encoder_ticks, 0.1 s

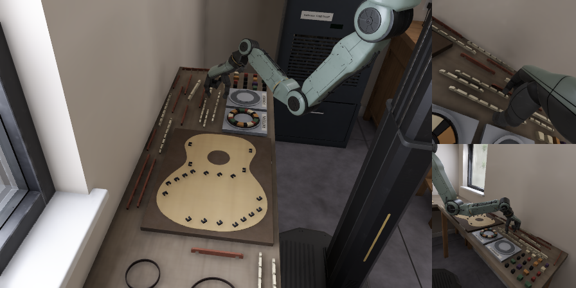R joints 46 23 87 24 -81 -39, 573 -365 67, 0 1 -100, 100 -8 0, 35, tips 20 17 149, 20 91 150, 8 53 90, -13 49 80. Torso joints 723. Base. Camera 374 1018 865, 10 -78 -61, -98 -17 5
2566,2308,3035,2320,1125,1608,35,20,17,149,20,91,150,8,53,90,-13,49,80,723,0,0,2048

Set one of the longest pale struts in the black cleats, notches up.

2568,2295,3011,2322,1159,1590,22,20,27,149,20,80,150,8,53,90,-13,49,80,723,0,0,2048
